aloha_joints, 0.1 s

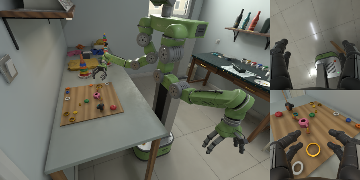R joints 38 -31 77 56 106 -122 51, 494 -234 103, 49 74 -46, 83 -56 0, 66, tips 18 -41 147, 18 41 146, -18 41 146, -18 -41 146. L joints 96 -12 85 48 54 -141 117, 29 659 124, -2 19 -98, 93 -36 -9, 126, tips 18 74 147, 18 -74 147, -18 -74 147, -18 74 147. Torso joints 643. Base. Camera 556 833 664, -31 -77 -56, -94 35 4
[1.681, -0.217, 1.483, 0.831, 0.950, -2.457, 2.039, 1.00, 0.018, 0.074, 0.147, 0.018, -0.074, 0.147, -0.018, -0.074, 0.147, -0.018, 0.074, 0.147, 0.657, -0.541, 1.338, 0.972, 1.849, -2.132, 0.883, 0.52, 0.018, -0.041, 0.147, 0.018, 0.041, 0.146, -0.018, 0.041, 0.146, -0.018, -0.041, 0.146, 0.643, 0.000, 0.000, 0.000]

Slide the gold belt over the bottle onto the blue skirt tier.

[1.682, -0.217, 1.483, 0.831, 0.950, -2.457, 2.039, 1.00, 0.018, 0.074, 0.147, 0.018, -0.074, 0.147, -0.018, -0.074, 0.147, -0.018, 0.074, 0.147, 0.622, -0.519, 1.303, 0.944, 1.860, -2.147, 0.834, 0.52, 0.018, -0.041, 0.146, 0.018, 0.041, 0.146, -0.018, 0.041, 0.146, -0.018, -0.042, 0.146, 0.643, 0.000, 0.000, 0.000]
